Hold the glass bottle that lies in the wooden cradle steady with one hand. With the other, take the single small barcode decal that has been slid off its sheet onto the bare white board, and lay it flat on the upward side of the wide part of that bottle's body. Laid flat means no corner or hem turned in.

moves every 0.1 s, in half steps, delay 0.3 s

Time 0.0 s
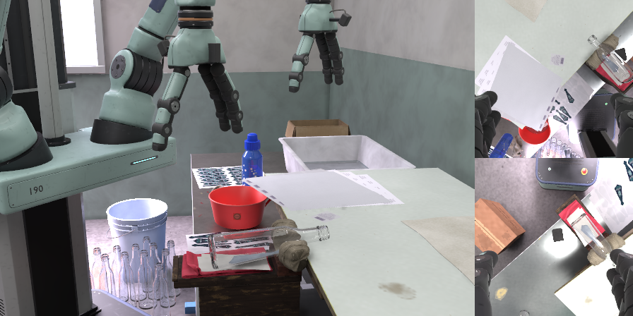C516 R483549470500600500564500577152t500408677i515590678m485590678e399455486 L548537554500600500436500423152t500592677i515409678m485409678e480451609

hold
R497508503499498497500t500504500i500497500m500497500 L501504498500518500500t500496500i500504500m500504500
R494520508499496491500t500507500i500493500m500493500 L500512496500546500500t500493500i500508500m500508500
R488538512498490484500t500510500i500490500m500490500 L499522493501566498500t500490500i500510500m500510500
R483552519497486477500t500510500i500490500m500490500 L498532490501576498500t500490500i500510500m500510500
R480558522495484472500t500509500i500490500m500490500 L499544487501580498500t500491500i500510500m500510500
R482558523496482468500t500507499i500490499m500490499 L500556485501582498500t500493500i500510500m500510500
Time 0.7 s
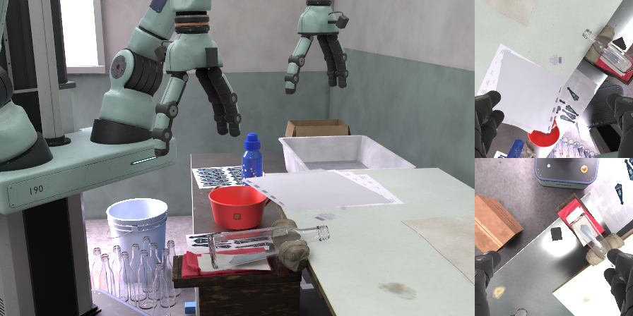C516 R482553471506600499562497579144t500416677i515583679m485583679e395454485 L548540553500600500417500444144t500585677i515418678m485418678e481451609

R482556521496482468500t500506499i500490499m500490499 L499566482501584498500t500494500i500510500m500510500
R482554521496482468500t500506500i500491500m500491500 L497572477499586497500t500494500i500511500m500511500
R483552519496482468500t500507500i500496500m500496500 L498578475498588499500t500493500i500504500m500504500
R484552517496482470500i500499500m500499500 L499578478498586499500t500493500i500504500m500504500
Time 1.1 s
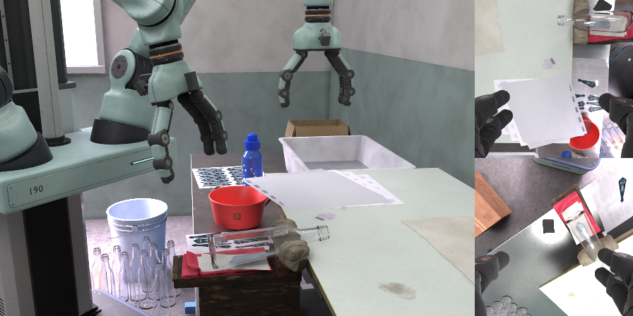C516 R479564475524597498551489585123t500425677i515571678m485571678e387451484 L548549550502600500400502494123t500575677i515429678m485429678e484453608

R485548515496484470500t500503501i500493500m500493500 L499574478498582499500t500492500i500504500m500504500
R487544516497484472500t500498500i500498500m500498500 L500566480499576497500t500499500
R486540518498486475500t500501500 L501562483497572497500t500503500i500500499m500500499
R488540517498486475500t500503500i500499500m500499500 L500564480496572498500t500500499i500501500m500501500
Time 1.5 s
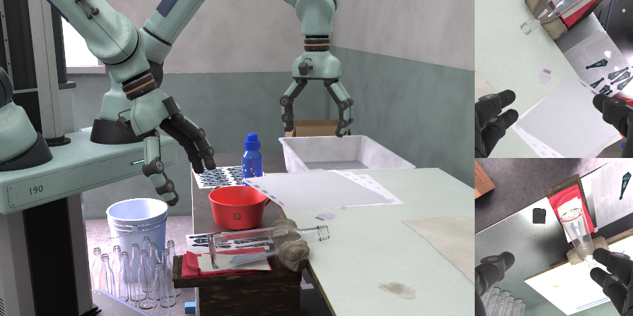C516 R476577479547588500535481592109t500433677i515564678m485564678e382450483 L548567545502600499420502560106t500565677i515437678m485437678e492459604

R489542515496486474500t500510500i500493500m500493500 L501566483498574499500
R490544513494484473500t500502500i500501500m500501500e550528480 L503568484498576499500t500490500i500508500m500508500
R489548515495484472500e550546454 L503572484498578499500t500498500i500501500m500501500
R491550516496484470500e551564433 L504572485498580499500t500499500i500499500m500499500
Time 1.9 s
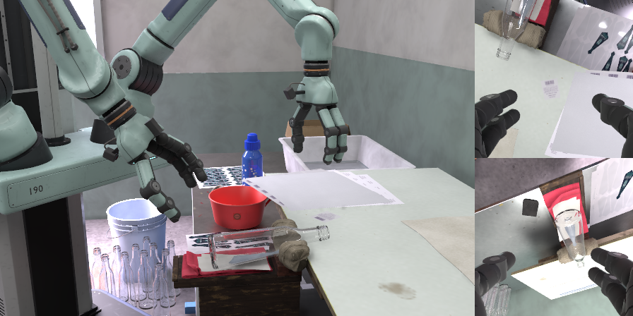C516 R474584483560580504523478595105t500434677i515562678m485562678e387451485 L548579541502600497456504590104t500566677i515439678m485439678e497463603

R497554516496484470500e555580422 L505566489497580501500
R501558518496482470500 L506560492497580501500i500498500m500498500
R501560524496482468500 L505552493498578499500
R501558529497484471500 L504542495498576499500
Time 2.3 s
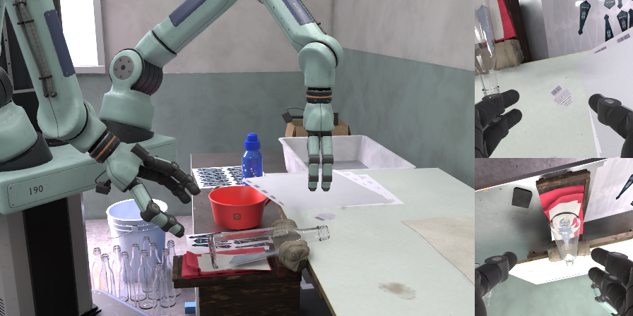C516 R472594486574566508508479597104t500436677i515563678m485563678e397460477 L548594538499600495512505599098t500562677i515441678m485441678e506472601

R503546523497488477500 L503530497497574501500e527538509
R506530516498492484500 L503518499499564502500e520530509
R505514509 L502508501500536500500
R501504503 L498502499500512500500
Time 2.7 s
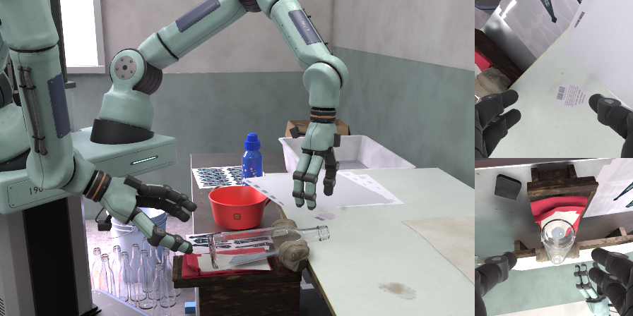C516 R473607491585549517491482598105t500436677i515563678m485563678e412486459 L549605537496600496569506573099t500562677i515440678m485440678e514484601

hold
L500500500
R500500500
R506506502502500496500 L506508496
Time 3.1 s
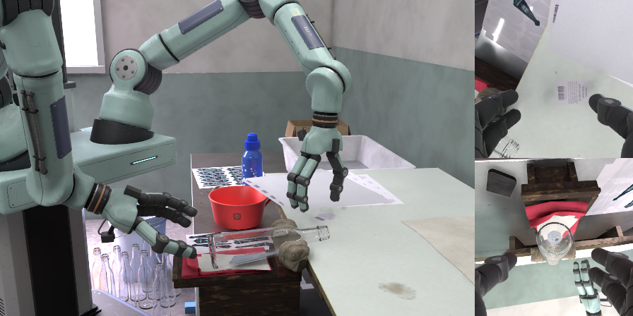C516 R473609493587546518489482598105t500436677i515563678m485563678e413491457 L549606537494600496580507560099t500562677i515440678m485440678e515486601

R515516504504500491500i500499500m500499500 L512522492
R527530507509502484500 L514534488
R537538509513504475500t500505500i500496500m500496500 L514540488
R539538510513506475500t500502500i500498500m500498500 L508536492
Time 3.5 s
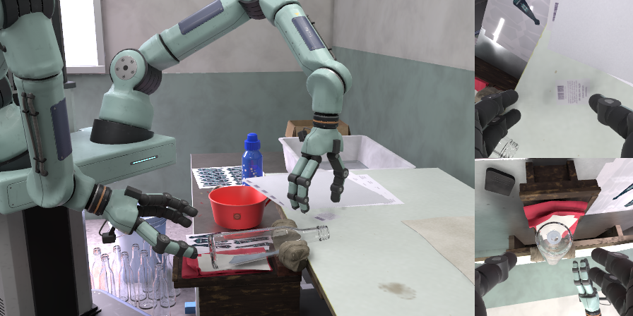C516 R474609493588544518489482598105t500436677i515563678m485563678e413492456 L550607536494600496579507560099t500562677i515440678m485440678e516486601

R537534509511506479500t500504500i500496500m500496500 L503528497
R533526510506502485500t500503500i500495500m500495500 L496514498
R527522507i500495500m500495500 L493514497
R524516504t500502500i500495500m500495500 L492512494
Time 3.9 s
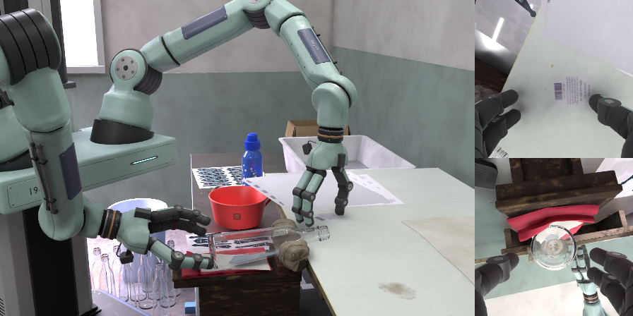C516 R482616495594529519488476596100t500438677i515560678m485560678e416511449 L553614534495600497579506561099t500562676i515440678m485440678e519492598

R522512505t500503500i500495500m500495500 L491510496t500499501
R516508503t500506500i500495500m500495500 L486510496496510505500t500497501
Rt500509500i500495500m500495500 L484510497496522505500
Rt500510500i500495500m500495500 L481510498498530506500t500493501
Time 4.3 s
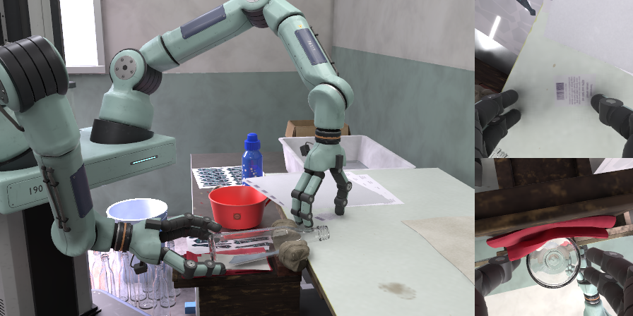C516 R488620496595524519487475596091t500441677i515554678m485554678e419522448 L552615533497600498579504561103t500565676i515440678m485440678e518492596

R500500500t500504500i500495500m500495500 L479510498498532506500t500492501
Rt500504500i500495500m500495500 L478510499498532506500t500491501
Rt500504500i500495500m500495500 L478508501497532507500t500490501
Ri500497500m500497500 L478508501497532507500t500488501
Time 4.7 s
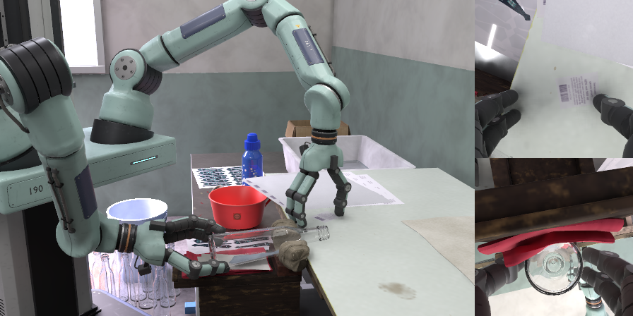C516 R489621497595524519487475596075t500451677i515549678m485549678e420523449 L549615534497600499587504549105t500567676i515440678m485440678e518491596

Rt500510498i500493499m500493499 L477508503497532507500t500487501
Rt500510498 L477510503497532507500t500487501
Rt500510498i500492499m500493499 L478510506499532508500t500488501
Rt500507499i500494499 L481510505499524506500t500488501
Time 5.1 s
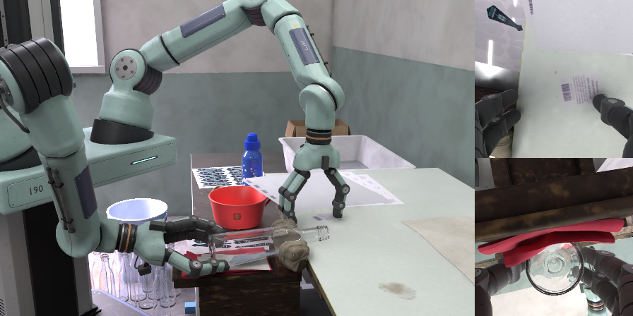C516 R489621497595524519487475596067t500454677i515544678m485544678e420523449 L546615534497600499596503529104t500566676i515440678m485440678e518491597

Rt500505500i500495500m500495500
Rt500504500i500496500m500496500 Lt500489501
Rm500497500
Ri500497500
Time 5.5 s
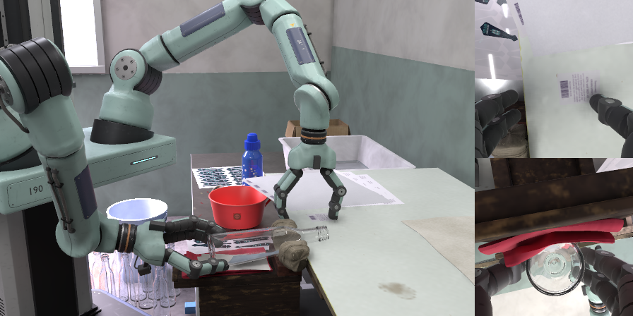C516 R489621497595524519487475596065t500456676i515543678m485543678e420523449 L543615535497600500599503511100t500562677i515440678m485440678e517490598

Rt500504500
hold
R503500499
Rm500498500 Lt500491500
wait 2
Rt500503500i500497500 L504504502499498508500
L513498501499496508500
Rt500503499 L514492508t500494500
R502500501 L507490514500498504500t500498500
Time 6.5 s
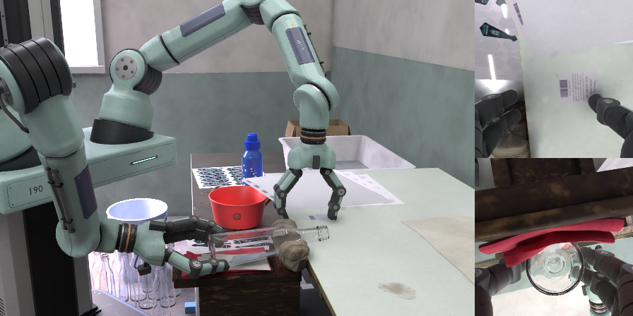C516 R489621497595524519487475596066t500455677i515543678m485543678e420522449 L544615535497600499599503511099t500561677i515440678m485440678e517490598

L503492519t500503500
L498500519t500507500
Rt500504500m500497500 L496506514t500507500
L497508507
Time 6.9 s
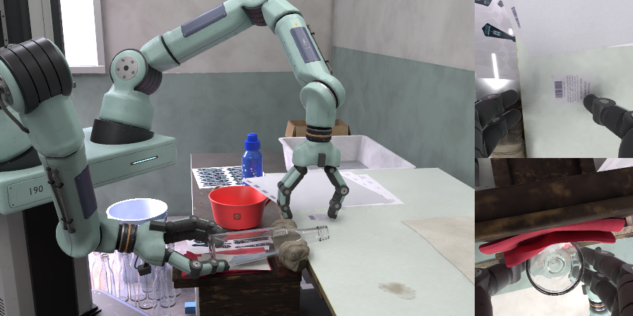C516 R489621497595524519487474596066t500455677i515543678m485543678e420522449 L546613536494600499599506513092t500554677i515440678m485440678e518490600

L495508502
L493508501
L489506500t500501500
L487506499
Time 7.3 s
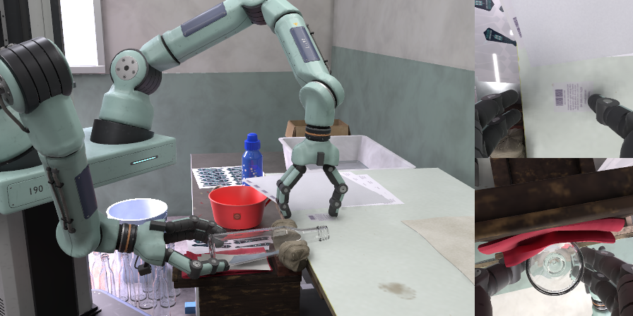C516 R489621497595524519487475596066t500455677i515543678m485543678e420522449 L545614539494600499599507513098t500561677i515440678m485440678e518490602

L483506499t500498500
L479504498
L473504497t500495500
L467504495
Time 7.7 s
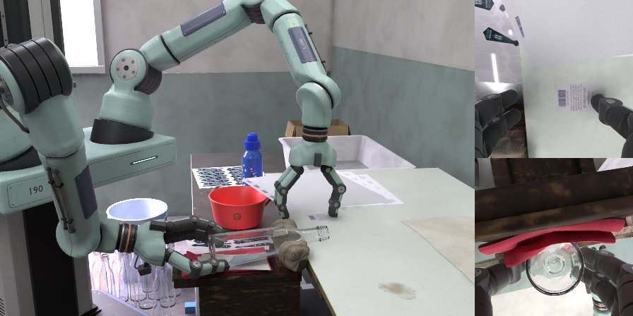C516 R489621497595524519487475596066t500455677i515543678m485543678e420522449 L544614539495600499599505513103t500565677i515440678m485440678e517489602

L463504495t500492500
L463504495t500492501
L463504495t500491501e499500502
L462504497
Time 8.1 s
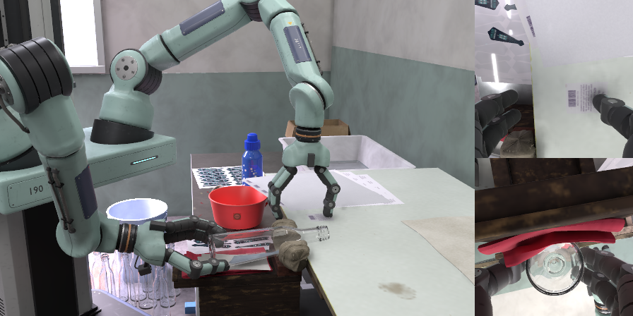C516 R489621497595524519487475596066t500455677i515543678m485543678e420522449 L539615538495600499599505513104t500567676i515440678m485440678e516487601

L462504497t500491501
L463504495
L469506496t500492500
L477506499
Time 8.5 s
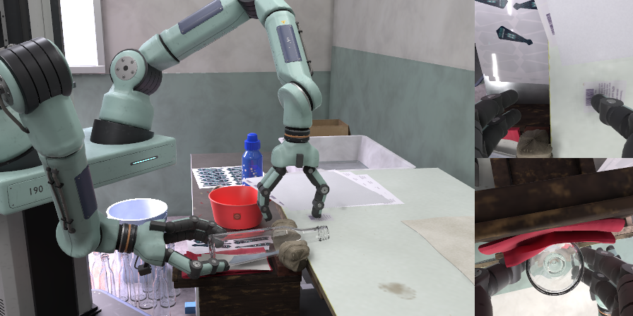C516 R489621497595524519487475596066t500455677i515543678m485543678e420522449 L533614537495600499599505513102t500564676i515440678m485440678e515486601

L485504500
L489504500
hold
Lt500497501
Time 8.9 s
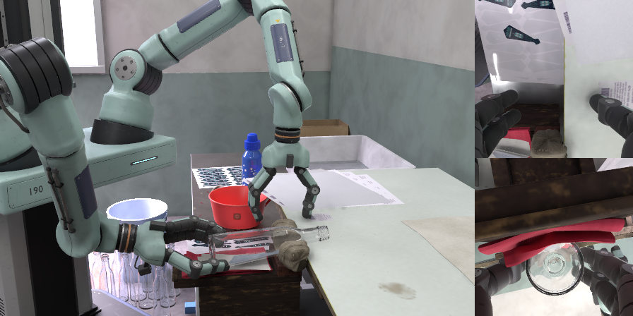C516 R489621497595524519487475596066t500455677i515543678m485543678e420522449 L527615537495600499599505513099t500561676i515440678m485440678e514484600

Lt500498501
L498498499t500499501
L500484500
L519476502t500501500
L545478506499502502500t500503499
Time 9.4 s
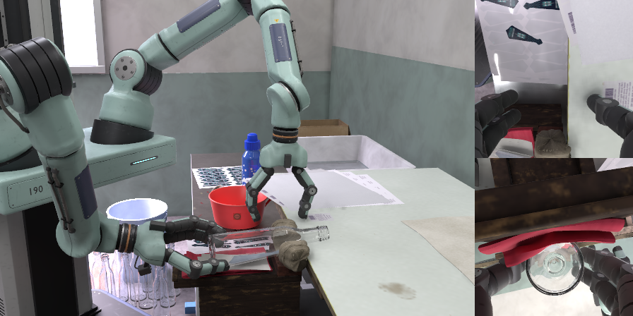C516 R489621497595524519487475596066t500455677i515543678m485543678e420522449 L526614537495600499599505513097t500559677i515440678m485440678e514484600

L566490509t500504499
L574500510
L566508509
L547520507
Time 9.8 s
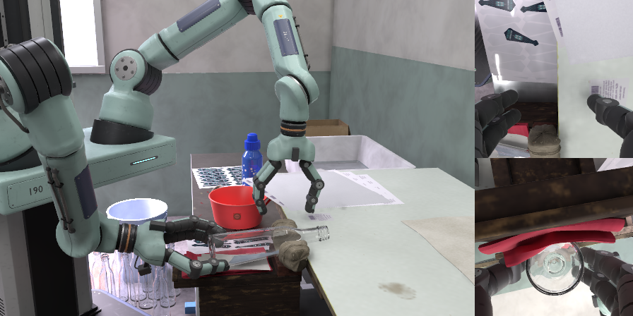C516 R489621497595524519487475596066t500455677i515543678m485543678e420522449 L532610537494600499599507512098t500560677i515440678m485440678e514483602

L526526505
L510526502
L498518499
L490514498
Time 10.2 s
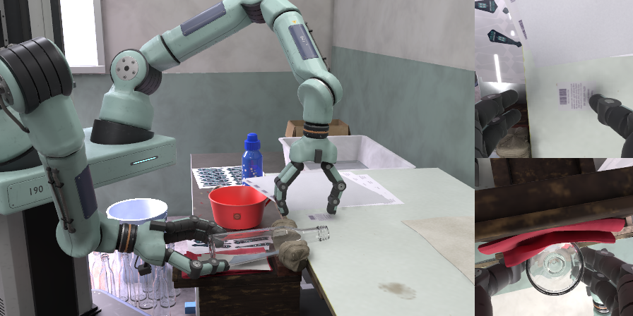C516 R489621497595524519487475596066t500455677i515543678m485543678e420522449 L545614539493600499599507512100t500562676i515440678m485440678e518490603

L486512498501502503500
L481512498t500500501
L479510498
L478510499t500495502
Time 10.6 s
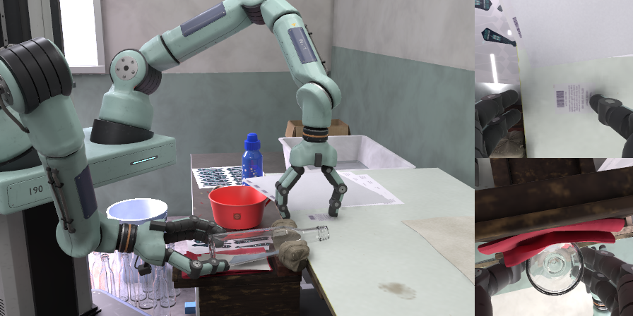C516 R489621497595524519487475596066t500455677i515543678m485543678e420522449 L544615539495600499599505512101t500563676i515440678m485440678e518490602

L478510499t500492502
Rt500503499 L477510499t500489501
L475510498t500486501
L475510498t500484501
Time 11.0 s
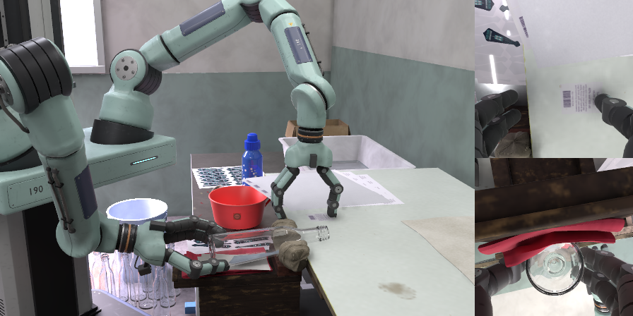C516 R489621497595524519487475596066t500455677i515543678m485543678e420522449 L542615539496600499599504512108t500571676i515440678m485440678e517488601

Rt500504500i500497499 L473508497t500481501
Rm500497499 L473508497t500480501
Rt500505500 L477510499t500480501
Lt500481501
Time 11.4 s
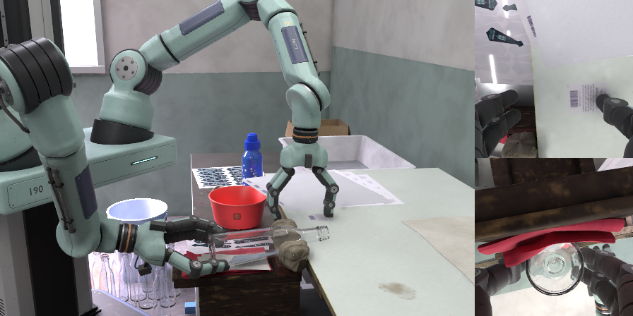C516 R489621497595524519487475596066t500455676i515543678m485543678e420522449 L538615538497600499599503512107t500570676i515440678m485440678e516487601

L487510501t500481501
Lt500480500
Lt500480500
L488508502
L494500499t500483500
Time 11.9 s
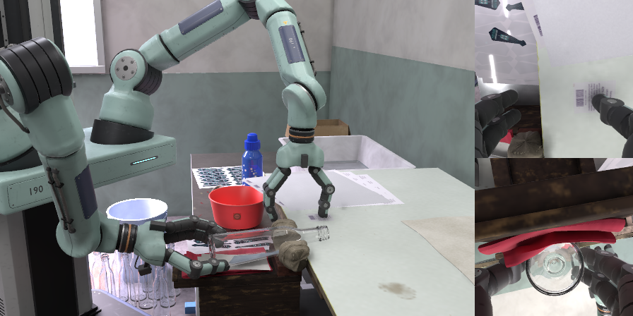C516 R489621497595524519488475596065t500455677i515543678m485543678e420522449 L537615538497600499599503512103t500566676i515440678m485440678e516486600

L504490500
L526484500t500492500
L546482500t500508500
L546496500t500514500
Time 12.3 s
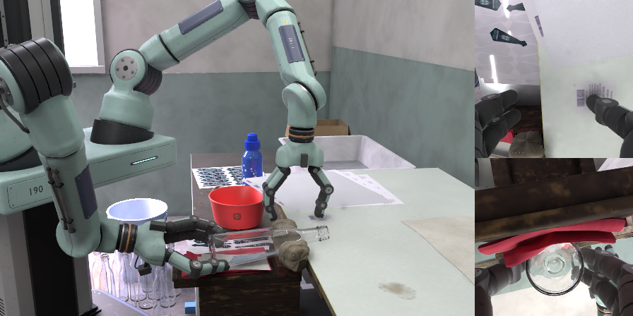C516 R489621497595524519488475596065t500455677i515543678m485543678e420522449 L537614538496600500599504511092t500555677i515440678m485440678e516486601

L535508500t500513500
L517518501t500508500
L504518500
L492512499
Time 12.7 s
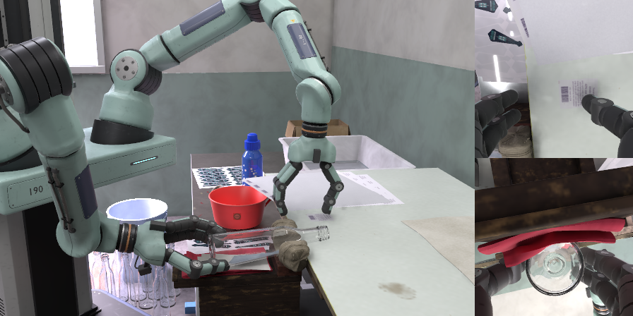C516 R489621497595524519488475596065t500455677i515543678m485543678e420522449 L544612538493600499599507511092t500554677i515440678m485440678e517489602

L486508498
L479508498
L477506497499500502500
L477506499
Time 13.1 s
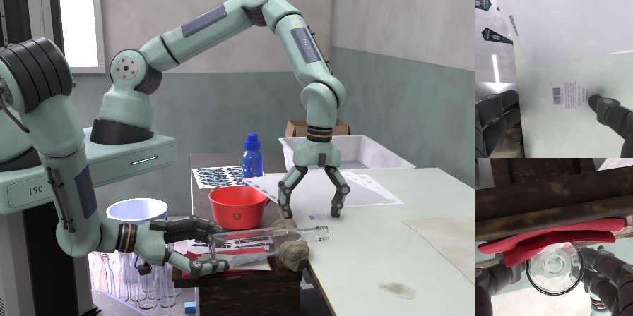C516 R489621497595524519488475596066t500455677i515543678m485543678e420522449 L546614538494600499599506512100t500562676i515440678m485440678e518491601

L478504499t500495501
L477504499t500493501
L477504499t500492501
L481506498t500490501
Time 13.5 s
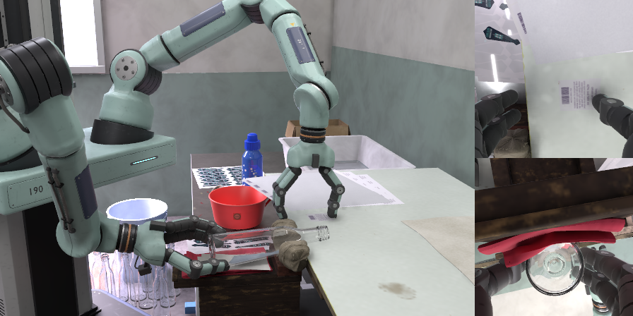C516 R489621497595524519488475596065t500455677i515543678m485543678e420522449 L543615538495600499599505512104t500567676i515440678m485440678e517489601

Lt500490500
Lt500489500
Lt500488500
Lt500488501
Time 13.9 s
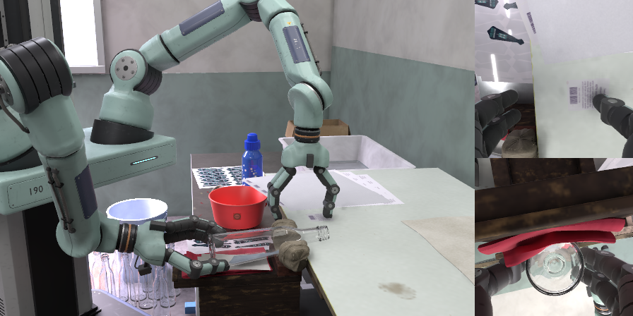C516 R489621497595524519488475596065t500455677i515543678m485543678e420522449 L540615537496600499599504512105t500567676i515440678m485440678e516488600

L497496501500500511500t500488501
L508482501498500521500
L522472505496500529500
L535468509497500533500t500504500
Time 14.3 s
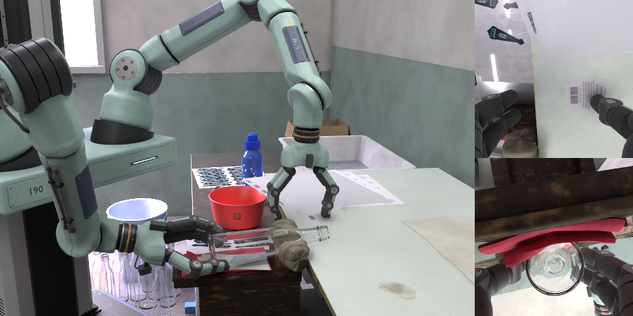C516 R489621497595524519488475596065t500455677i515543678m485543678e420522449 L539614537495600499599505512100t500563676i515440678m485440678e516488600

L537476509497500533500t500507500
L535492509495500526500t500507500
L527506507498500514500
L514514504
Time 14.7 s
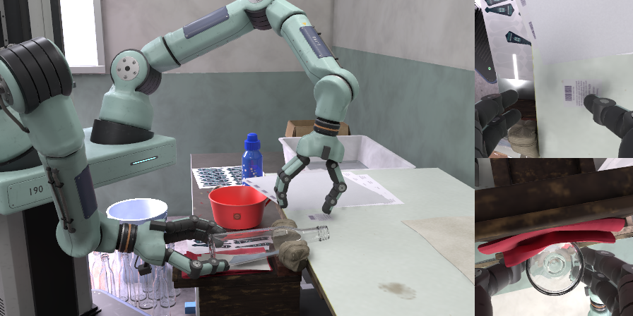C516 R489621497595524519488475596065t500455677i515543678m485543678e420522449 L544609538475597497596525511094t500556677i515440678m485440678e520493604

L498514499
L489508500500500500500
L481506498t500501500
L477506499
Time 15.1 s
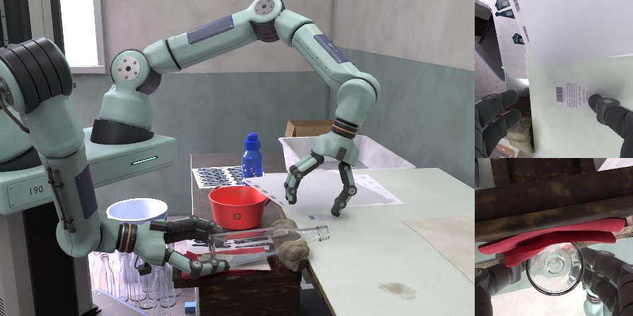C516 R489621497595524519488475596065t500455677i515543678m485543678e420522449 L548610539466594496593534511099t500561677i515440678m485440678e523501603

L477506499t500499500
L477506499
L477506499
L473506497t500495500
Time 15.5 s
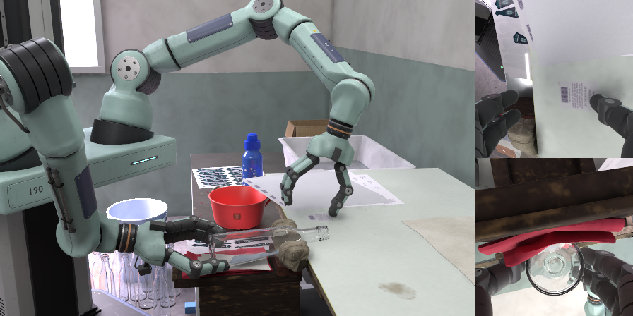C516 R489621497595524519488475596065t500455677i515543678m485543678e420522449 L545610539467594496594533511101t500563677i515440678m485440678e523500604

L477506499e504506506
Lt500491501
Lt500490501
Lt500489501
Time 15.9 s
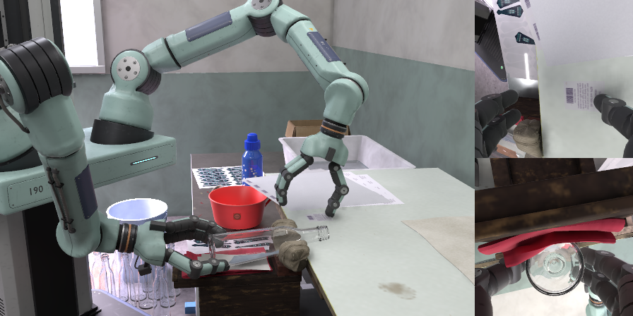C516 R489621497595524519488475596065t500455677i515543678m485543678e420522449 L542610539468595496594532511106t500568676i515440678m485440678e522498604

Lt500489501
Lt500490501
L492504499t500491501
L486504498
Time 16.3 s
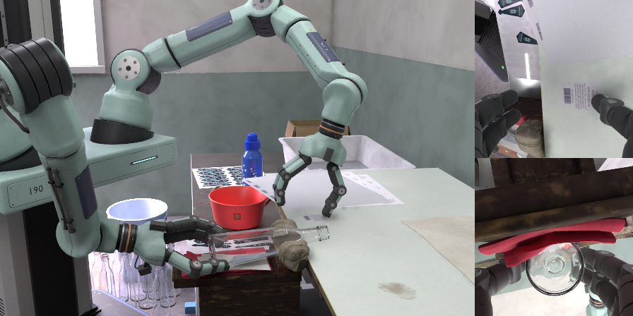C516 R489621497595524519488475596065t500455677i515543678m485543678e420522449 L541610539468595496594533511101t500563676i515440678m485440678e522498605

L479504498
L474504495
L469504496t500495500
L466504494
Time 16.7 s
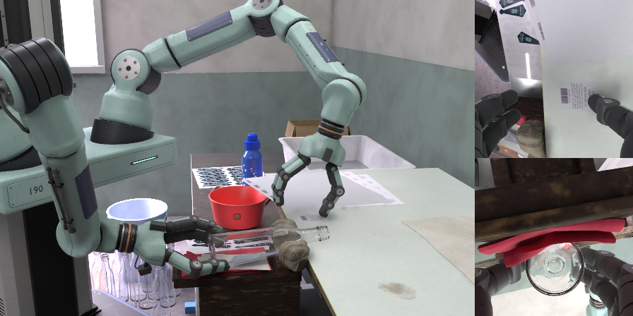C516 R489621497595524519488475596065t500455677i515543678m485543678e420522449 L540610539467594496594533511098t500560677i515440678m485440678e522498605

L467504495t500496500
L469504496t500499500
L471504496t500503500
L469504496t500502500
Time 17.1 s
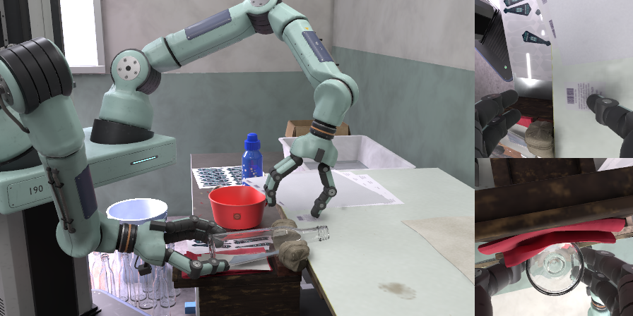C516 R489621497595524519488475596065t500455677i515543678m485543678e420522449 L535610538467594496594533511096t500558677i515440678m485440678e521496606

L469504496
L471506496
L477506497
Lt500494501
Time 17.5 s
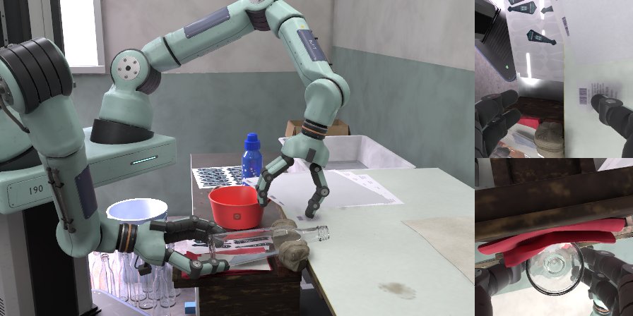C516 R489621497595524519488475596065t500455677i515543678m485543678e420522449 L530610537468595496594532511104t500566676i515440678m485440678e520494606

L490506498t500492501
hold
Lt500492501
Lt500491501
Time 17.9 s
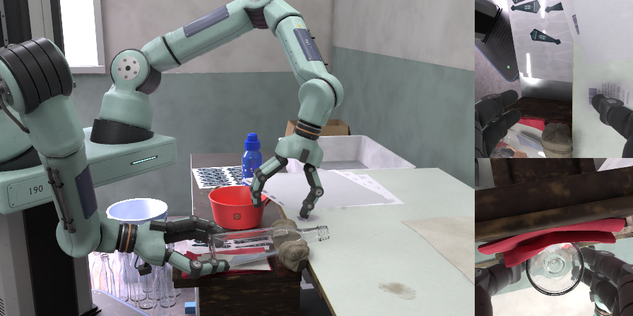C516 R489621497595524519488475596065t500455677i515543678m485543678e420522449 L527610537468595496594532511103t500565676i515440678m485440678e520493606

L496500500
L502492501t500490501
L518486503498498504500t500498500
L537486505t500504500
L545490506
L550496506502498501500
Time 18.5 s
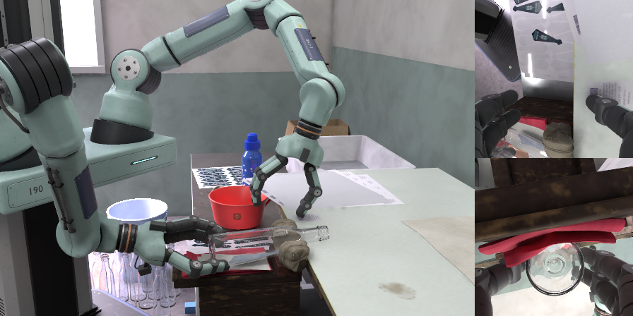C516 R489621497595524519488475596065t500455677i515543678m485543678e420522449 L527609537467594496594534511094t500557677i515440678m485440678e520493606

L543502506
L531510504t500501499
L518516503
L508516501
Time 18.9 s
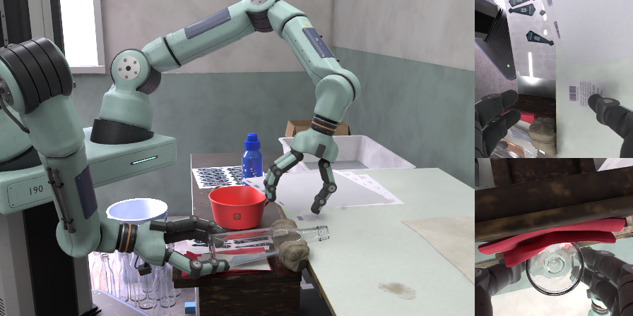C516 R489621497595524519488475596065t500455677i515543678m485543678e420522449 L537607538466594496593534513099t500561677i515440678m485440678e521495606

L500512500
L492506499
L487506499
L484504497499500502500t500500501
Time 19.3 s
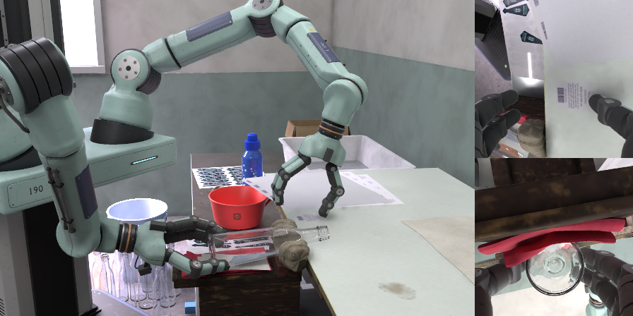C516 R489621497595524519488475596065t500455677i515543678m485543678e420522449 L540610539466594496593534513099t500561676i515440678m485440678e522498605

L481504498
L483504499
L483506499t500498501
L484506497
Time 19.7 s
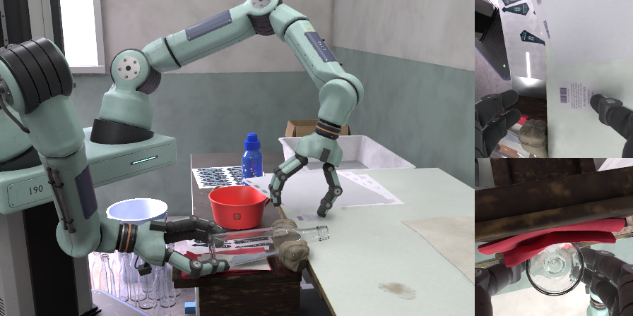C516 R489621497595524519488475596065t500455677i515543678m485543678e420522449 L538610538468594495594533513102t500564676i515440678m485440678e522497605

L481506498t500496501
L481506498t500494501
L479506498t500492501
L479506498t500491500
